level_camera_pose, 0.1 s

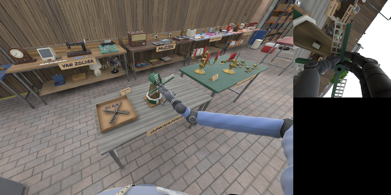R 108 506 676, -48 -2 88, -42 -87 -25, 8, tips 0 -17 175, 15 14 178, -15 13 177. Base. Camera 772, 0 68 74, 100 0 0
R527627419452498588458413475008t500500500i500500500m500500500 B500500500

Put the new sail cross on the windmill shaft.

R526626421452498588458413475000t500524488i500480491m500482492
